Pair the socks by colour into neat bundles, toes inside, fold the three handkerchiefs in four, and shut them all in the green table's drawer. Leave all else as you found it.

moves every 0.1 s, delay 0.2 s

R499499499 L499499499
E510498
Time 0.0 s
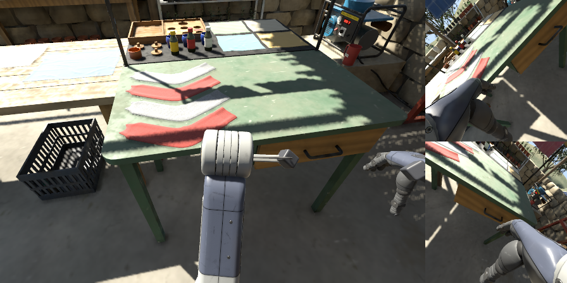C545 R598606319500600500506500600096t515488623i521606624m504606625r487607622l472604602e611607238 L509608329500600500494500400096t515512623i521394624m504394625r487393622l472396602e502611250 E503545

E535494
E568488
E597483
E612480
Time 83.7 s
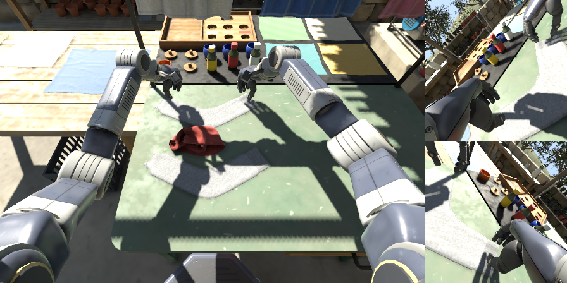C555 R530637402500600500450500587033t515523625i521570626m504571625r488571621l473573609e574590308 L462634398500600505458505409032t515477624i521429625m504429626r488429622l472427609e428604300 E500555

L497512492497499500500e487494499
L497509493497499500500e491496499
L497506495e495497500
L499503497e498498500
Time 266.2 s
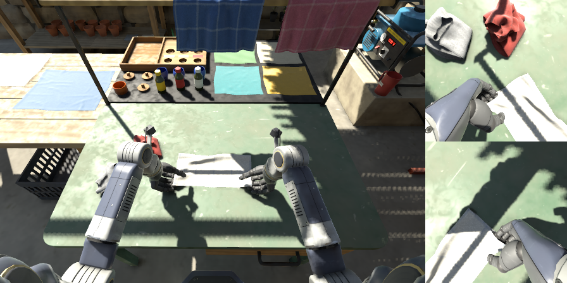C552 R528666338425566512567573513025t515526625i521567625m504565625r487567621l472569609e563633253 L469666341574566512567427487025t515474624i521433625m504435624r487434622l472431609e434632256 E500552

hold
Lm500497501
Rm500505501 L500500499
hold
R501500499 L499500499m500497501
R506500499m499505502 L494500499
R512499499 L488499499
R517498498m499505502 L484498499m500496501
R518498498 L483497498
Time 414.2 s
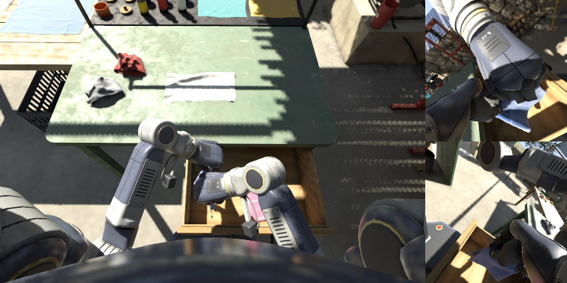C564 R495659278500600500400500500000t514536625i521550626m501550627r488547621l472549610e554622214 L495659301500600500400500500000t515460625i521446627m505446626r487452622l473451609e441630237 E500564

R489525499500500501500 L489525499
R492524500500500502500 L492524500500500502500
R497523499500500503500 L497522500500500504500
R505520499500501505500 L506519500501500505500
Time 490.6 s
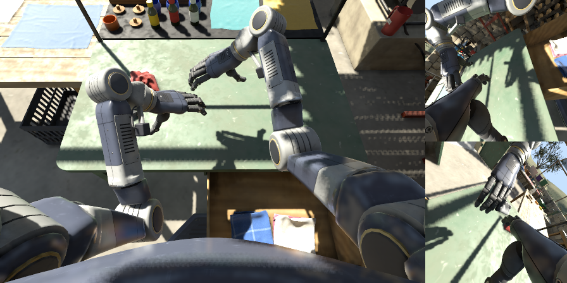C564 R503635366497599514402500482096t515464606i521629607m504631608r488631604l470623586e545610298 L473636331500600500410500457096t515536606i521371607m504370608r488369605l470376585e457628261 E500564

B522560501
B521557500
B520552500
B518548501
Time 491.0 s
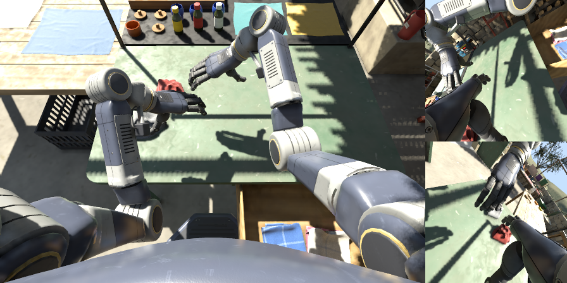C564 R503635366498599514402500482096t515464606i521629607m504631608r488631604l470623586e542610299 L473636331500600500410500457096t515536606i521371607m504370608r488369605l470376585e454628262 E500564

B516543501
B514537500
B512531500
B510525500
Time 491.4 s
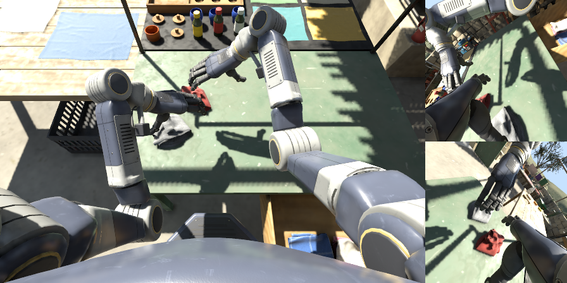C564 R503635366498599513402500482096t515464606i521629607m504631608r488631604l470623586e544610299 L474636331500600500410500457096t515536606i521371607m504370608r488369605l470376585e456628262 E500564

B507518500
B504511500
hold
hold
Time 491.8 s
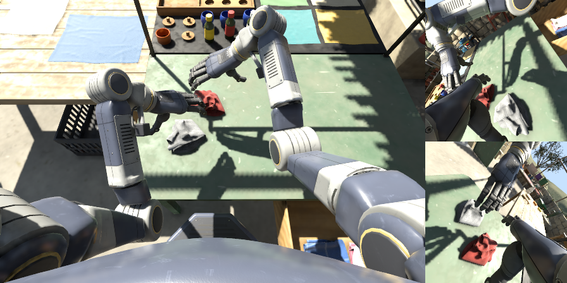C564 R504635366498599513402500482096t515464606i521629607m504631608r488631604l470623586e545610298 L474636331500600500410500457096t515536606i521371607m504370608r488369605l470376585e458628261 E500564

hold
hold
hold
hold
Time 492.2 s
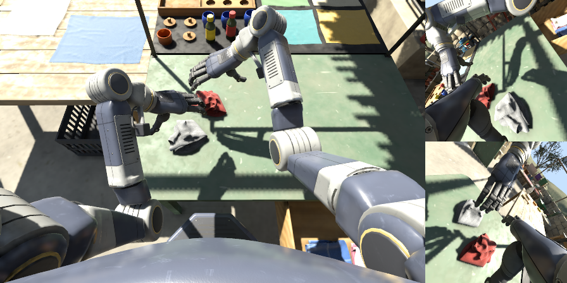C564 R503635366497599514402500482096t515464606i521629607m504631608r488631604l470623586e544610298 L473636331500600500410500457096t515536606i521371607m504370608r488369605l470376585e457628261 E500564

hold
hold
hold
R496504501 L502504501500501500500
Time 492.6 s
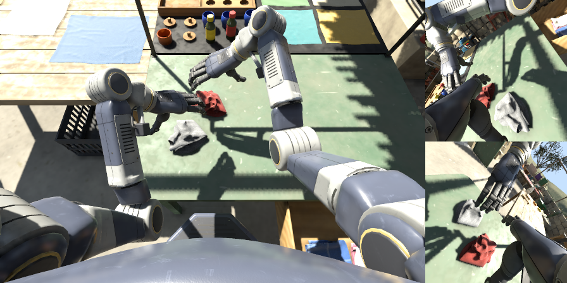C564 R503635366497599514402500482096t515464606i521629607m504631608r488631604l470623586e545610298 L473636331500600500410500457096t515536606i521371607m504370608r488369605l470376585e457628261 E500564

R492508503500501500500 L504509503500503500500
R490511504499502500500 L505512505500504500500
R488513504 L505514506500504500500
R488516504500501500500 L505516505501503500500
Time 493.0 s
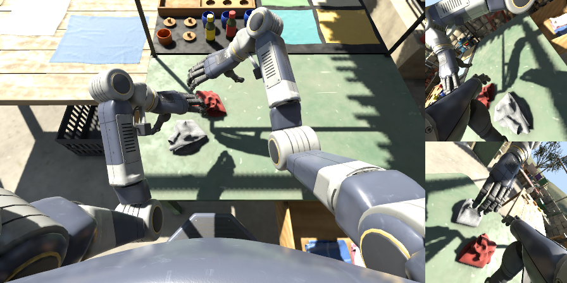C564 R501637367498599513402500482096t515464606i521629607m504631608r488631604l470623586e544609299 L474638332500600500409500459096t515536606i521371607m504370608r488369605l470376585e457628261 E500564

R489518504500502500500 L505517504501503500500
R491519503 L504519503500503500500
R493520501 L502520502
R497521500 L501520500
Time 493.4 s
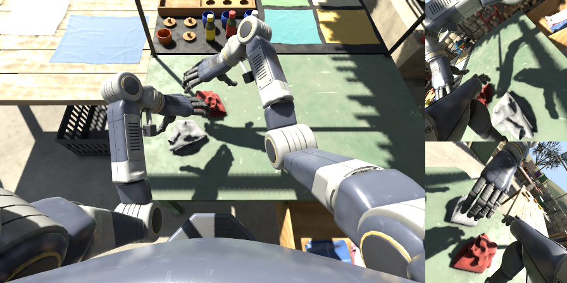C564 R496645370498599512401500485096t515464606i521629607m504631608r488631604l470623586e542608299 L477646335500600500407500464096t515536606i521371607m504370608r488369605l470376585e457628261 E500564

R499522499 L500521499
R500521499 L500520499
R501521499 L500519498
R501520499 L500518499
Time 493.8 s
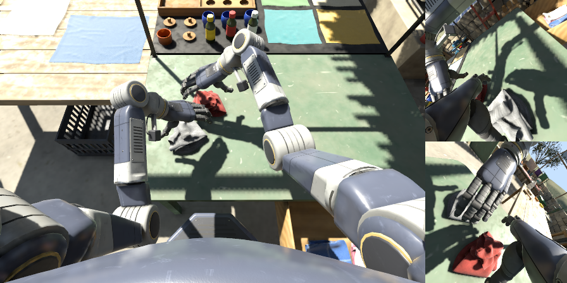C564 R494655370498599512401500485096t515464606i521629607m504631608r488631604l470623586e541609298 L477656335500600499406500465096t515536606i521371607m504370608r488369605l470376585e455629257 E500564

R500518499 L500517499
R500515499 L500514499
R500511499 L501511499
R500506499 L501506499
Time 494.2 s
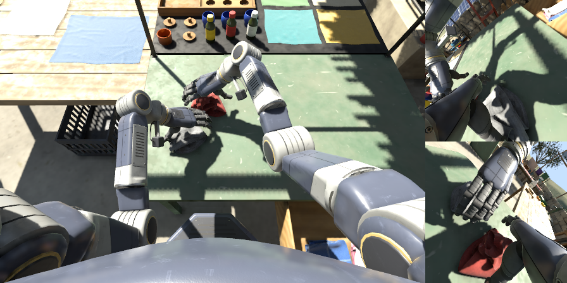C564 R494663370498599512401500485096t515464606i521629607m504631608r488631604l470623586e541609298 L477663335500600500406500465096t515536606i521371607m504370608r488369605l470376585e454630256 E500564

L500501499
hold
hold
hold
hold
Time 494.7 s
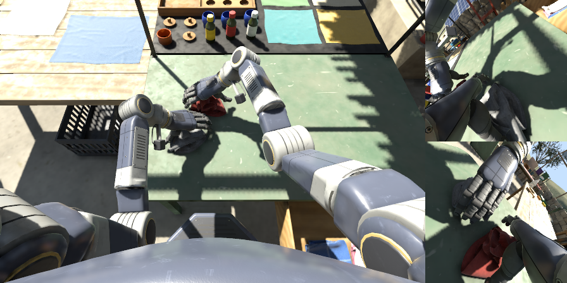C564 R494666370498599512401500485096t515464606i521629607m504631608r488631604l470623586e541609298 L477666335500600500406500465096t515536606i521371607m504370608r488369605l470376585e454630255 E500564

Rt500507507i500492507m500491507r500492507l502492508 Lt500493506i500508507m500508507r500509508l502508508
Rt500512510i500488510m500488510r500488510l502489511 Lt500488510i500512510m500512510r500513510l502511511
Rm500488510r500488510l502488511 Li500512510m500512510r500513510l502512511
Rt500509506i500488509m500488509r500488509l500489508 Lt500491506i500513509m500512509r500513509l500511509
Ri500488508m500487508r500488508l500488508 Lt500494503i500514508m500512507r500512508l500512508
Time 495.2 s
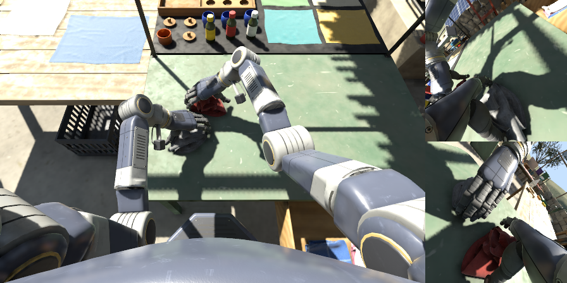C564 R494666370498599512401500485096t515473614i521619616m504620617r488620613l472612597e541609298 L477666335500600500406500465096t515527615i521381616m504380617r488380614l472389597e454630255 E500564

Rt500504502i500487507m500487506r500487506l500488507 Lt500496502i500515507m500513506r500513505l500512507
Rt500504502i500484505m500486503r500486503l500490505 Lt500496502i500514504m500513503r500514502
Rt500505503i500486503m500487501r500487501l500490504 Lt500495503i500511502m500511502r500512501l500509504
Rt500508505i500491501m500488500r500488500l500489503 Lt500492504i500511500m500512500r499513500l500510503
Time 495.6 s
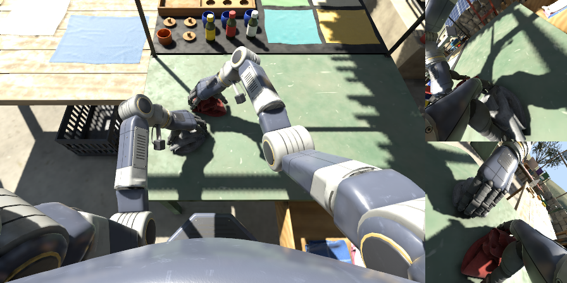C564 R494666370498599512401500485096t515480618i521604624m504605625r488605621l472597606e541609298 L477666335500600500406500465096t515520619i521398625m504395625r488396621l472403606e454630255 E500564

Rt500508504i500488500m500488500r500488500l500491502 Lt500492504i500512500m500512500r499513500l500511502
Rt500512504i500489500m500488500r500488500 Lt500489504i500512500m500512500r500512500
Rt500512502i500489500m500489500r500489500l500498500 Lt500490502i500505500m500512500r500505500l500503500
Rt500510501i500496500m500495500r500495500 Lt500491501i500505500m500505500r500505500
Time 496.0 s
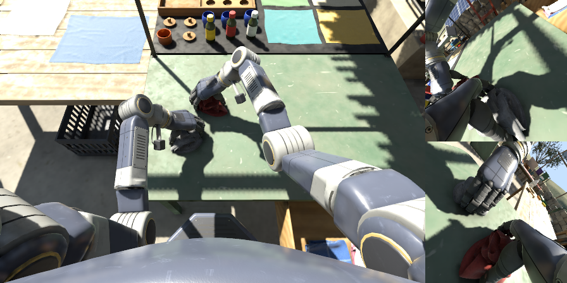C564 R494666370498599512401500485085t515489623i521589626m504589625r488589622l472585610e541609298 L477666335500600500406500465085t515511623i521412625m504410625r487412621l472415609e454630255 E500564

Rt500512500i500496500m500496500r500497500 Lt500488500i500504500m500505500
Rt500512500 Lt500488500
Rt500512500 Lt500488500
Rt501506501i500496500m500497500r500493500l500494500 Lt500496500i500503500m500502500r500506500l500505500
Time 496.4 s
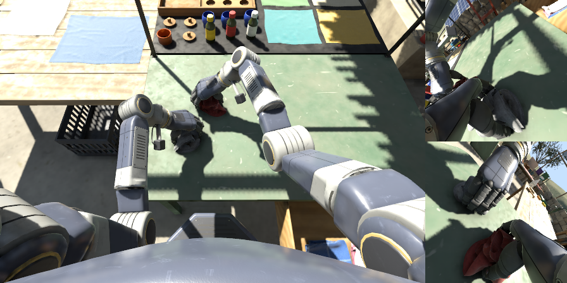C564 R494666370498599512401500485064t515504624i521583626m504582625r488583622l472584609e541609298 L477666335500600500406500465065t515497624i521417625m504418625r487417621l472416609e454630255 E500564

Rt501519499i500487499m500492499r500492500l500492500 Lt500487500i500510499m500506499r500509500l500508500
Rt502530495i500481497m500488498r500492500l500493500 Lt500498500i500501500m500501500r500501500l500501500
Rt501524496i500485498r500494500l500495500 Lt500488500i500505500m500503500r500503500l500503500
Rt501512497i500490498m500490499r500489500l500490500 Lt500501500i500494501m500496501r500494500l500495500
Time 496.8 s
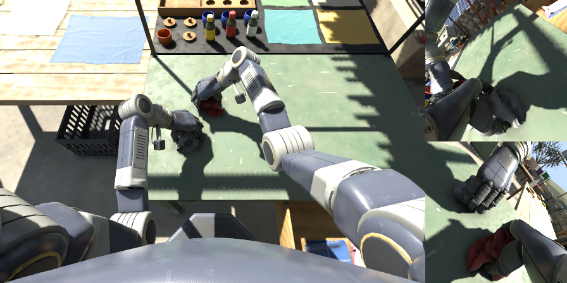C564 R494666370498599512401500485036t516522624i521571625m504575624r488576622l472577609e541609298 L477666335500600500406500465050t515487625i521424625m504422625r487423621l472421609e454630255 E500564

Rt500500501i500494500m500492500r500488500l500489500 Li500496500m500497500r500496500l500496500
Rt499496501i500496500m500494501r500490500l500490500
Rt499496501i500497501m500496501r500493500l500493500 Lt499502500
Rm500497500r500495500l500495500
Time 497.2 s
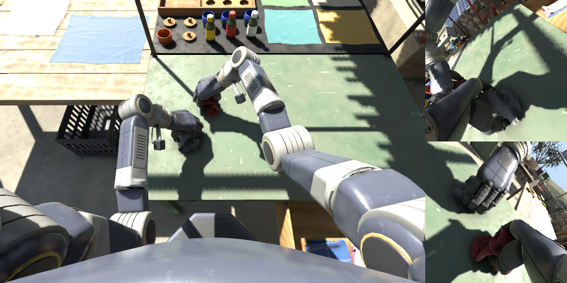C564 R494666370498599512401500485021t516529623i521565624m504566624r488565622l472567609e541609298 L477666335500600500406500465054t515488625i521419626m504419625r487418621l472417609e454630255 E500564

Rt500499500m500497500r500496500l500496500 Lt500499500
Rr500496499 Lt500499500
Rl500498500
Rt499501500
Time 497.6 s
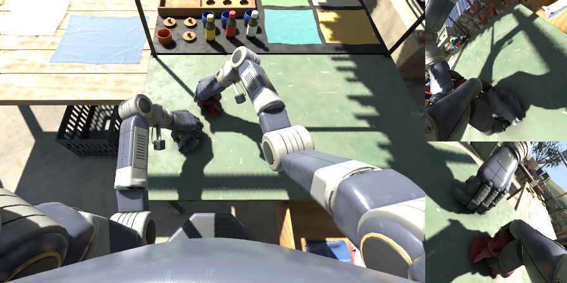C564 R494666370498599512401500485025t516523624i521563625m504562625r488558622l472560610e541609298 L477666335500600500406500465055t515488625i521418625m504418625r487418621l472416609e454630255 E500564

Rt499500500
Lt500493500i500507500m500507500r500507500l500507500
Ri500499500 Lt500488500i500512500m500512500r500512500l500512500
Lt500492500i500508500m500508500r500508500l500506500
Lt501492499m500501500r500505500l500504500
Lt500499500i500502500m500502500l500502500
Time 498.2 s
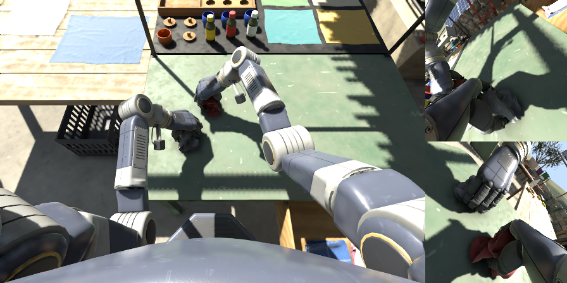C564 R494666370498599512401500485026t515522624i521563625m504562625r488558622l472559610e541609298 L477666335500600500406500465040t515481625i521426625m504426625r487426622l472425609e454630255 E500564

Lt500499500m500501500r500504500l500505500
Lt501487497i500509498m500506499r500505500l500505500
Lt500497500i500502500m500501500r500503500l500502500
Lt501488497i500506499m500504499r500504500l501503500
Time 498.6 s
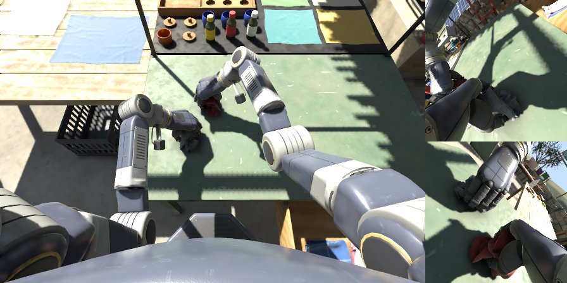C564 R494666370498599512401500485026t515522624i521563625m504562625r488558622l472559610e541609298 L477666335500600500406500465036t515479625i521428625m504428625r487430622l472429609e454630255 E500564

Lt499500500i500499500m500501500r500502500l501501500
Lt499502500i500499500m500501500r500498500l500498500
Lt499505502r500496500
Lt499504501l500497500
hold
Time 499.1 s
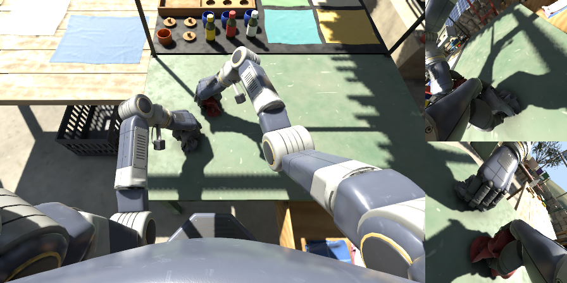C564 R494666370498599512401500485026t515522624i521563625m504562625r488558622l472559610e541609298 L477666335500600500406500465030t515475624i521430625m504430625r487432622l472430609e454630255 E500564

Lm499500500
Li500501501r500501500
Lt500499500
R501498498 L500498499t500498500
R501495499 L500495499
R500492499 L501492499i501501499m501500500
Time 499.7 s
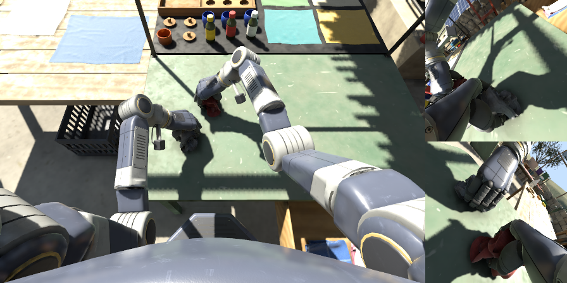C564 R494666370498599512401500485026t515522624i521563625m504562625r488558622l472559610e541609298 L477666335500600500406500465033t515478625i521430626m503430625r487430622l473428609e454630255 E500564

R500489499 L501489499t500498500
R500487499 L500487499
R500486499 L500486499i500501500
R500485499 L500486499
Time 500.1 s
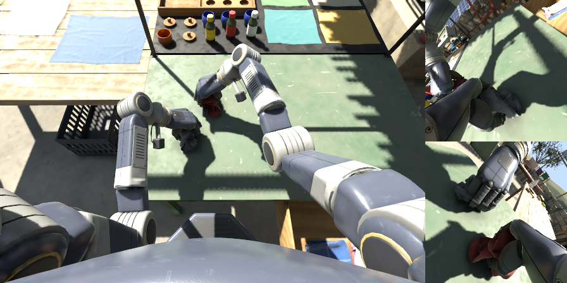C564 R494663370498599512401500485026t515522624i521563625m504562625r488558622l472559610e541609298 L477663335500600500406500465032t515477625i522431625m504430625r487430622l473428609e454630255 E500564

R501485499 L500486499t499498499
R501485499 L500486499
R500487499 L501487500
R500488499 L501488500t500499500i499501500
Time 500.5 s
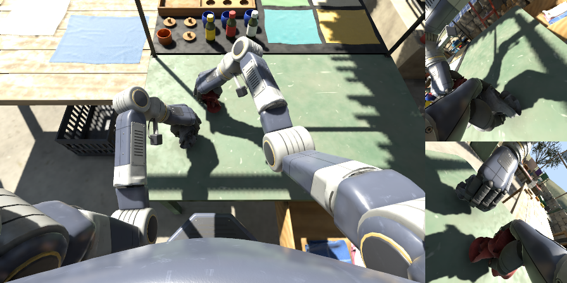C564 R494656370498599512401500485026t515522624i521563625m504562625r488558622l472559610e541609298 L477657335500600500406500465030t515476624i522431626m504430625r487430622l473428609e455629257 E500564

R500489499 L500490499
R500492499 L500492498
Li500500499
hold
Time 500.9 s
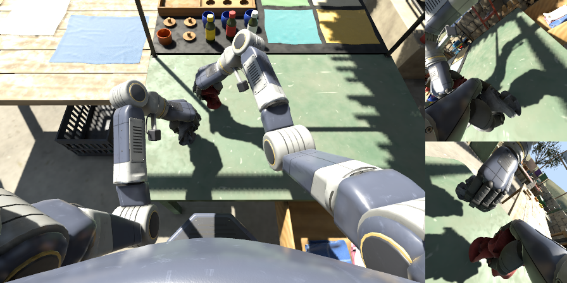C564 R494652370498599512401500485026t515522624i521563625m504562625r488558622l472559610e541609299 L477652335500600500406500465030t514476624i521431626m504430625r487430622l473428609e455629259 E500564

Lt501500500
hold
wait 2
R503499493501501500500 L500499497502501500500i500500501
R506498488 L500498495503502500500
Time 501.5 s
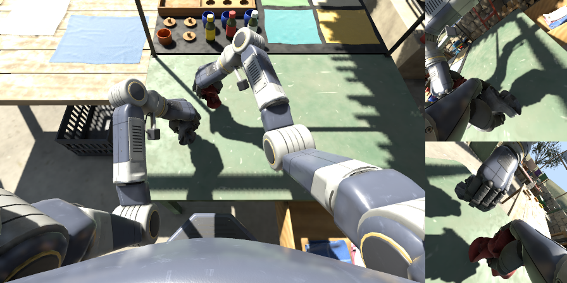C564 R494651370498599512401500485026t515522624i521563625m504562625r488558622l472559610e541609299 L477651335500600500406500465031t515476624i521430625m504430625r487430622l473428609e455629259 E500564

R508497484502501500500 L500497493503503501500
R509496482502501500500 L500497492503503501500i500501500
R510497479502501500500 L500497491504504501500
R511497478503502500500 L500496491504504501500
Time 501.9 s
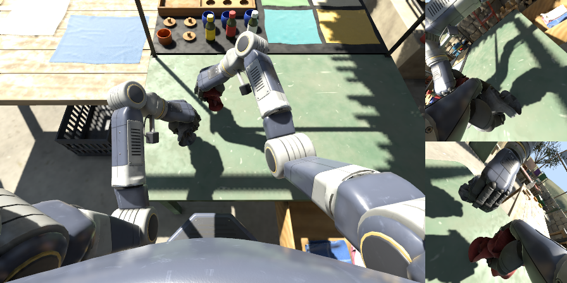C564 R497651365498599515401500487026t515522624i521563625m504562625r488558621l472559610e544615292 L477651333499600504405500468031t515476624i521430626m504430625r487430622l473428609e454630256 E500564

R512497477503502500500 L499496491504504500500
R512496476503501500500 L499497490505504500500i500501499
R512496475503501500500 L499496489505504501500t499499500
R513497473503502500500 L499496488505504501500
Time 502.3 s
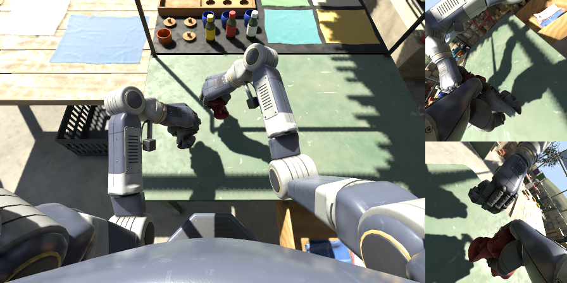C564 R502649356498598519401500490026t515522624i521563625m504562625r488558621l472559610e547622281 L476649330499599510403501474031t515476624i521430626m504430625r487430622l473428609e452630252 E500564

R514497473504502500500 L499496489505505501500i500501500
R514496473504502500500 L500496489505505501500
R514496473503502500500 L500496489505505501500
R514496473503501500500 L499496488506504501500
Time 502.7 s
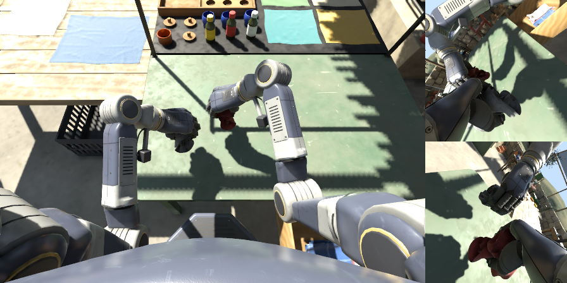C564 R508648345499597525400501492026t515522624i521563625m504562625r488558621l472559610e549628268 L476648326498598518402502481031t515476625i521431625m504430625r487430622l473428609e449630246 E500564

R514496473503501500500 L499496488506504501500
R513497473503502500500 L499496489505505501500
R513497474503502500500 L499497490505505501500
R512496476503502500500 L499497490505504501500i501500500
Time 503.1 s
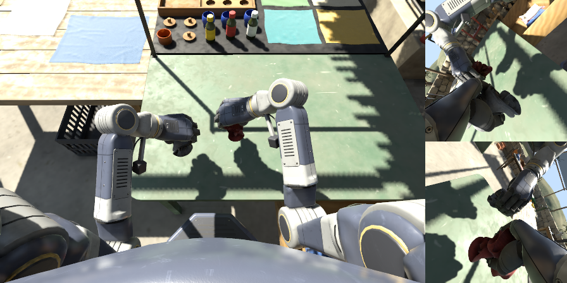C564 R514646333499595530400501495026t515522624i521563625m504562625r488558621l472559610e551630254 L476646321498596527401501488031t515476625i521431625m504430625r487430622l473428609e445630240 E500564

R511497477503501500500 L500497490504504501500t500499499
R511497478503501500500t500501500 L499497491504504501500
R510497480503501501500 L499497492504503500500
R509498482502501500500 L499497492503503500500
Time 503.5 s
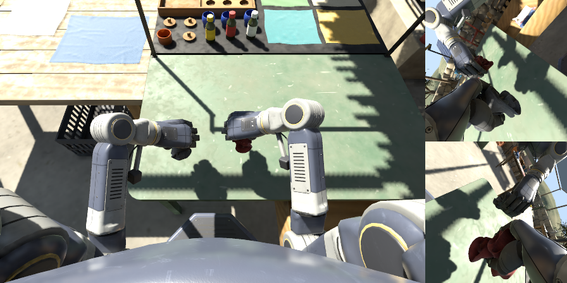C564 R519645323499594535400501497026t515522624i521563625m504562625r488558621l472559610e552630241 L475645318499594534400501495030t515476624i522431625m504430625r487430622l473428609e442629235 E500564

R508498484502501500500 L499498493503503501500i499500500
R506498487502501500500 L499498495503502501500
R503499493 L500499496t500500501
hold
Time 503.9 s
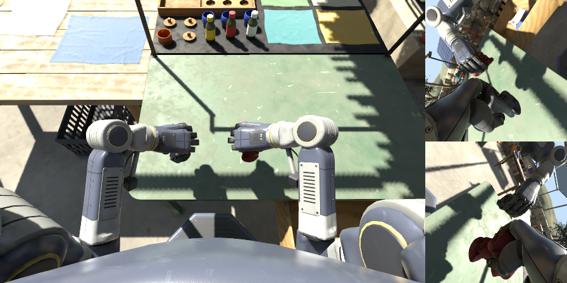C564 R523644316499592539400500499026t516521624i521563625m504562625r488558621l472559610e551629232 L475644315499592539400500499030t515476624i521431625m504430625r487430622l473428609e440629231 E500564

R500500499
hold
hold
R500499499 Li500501501
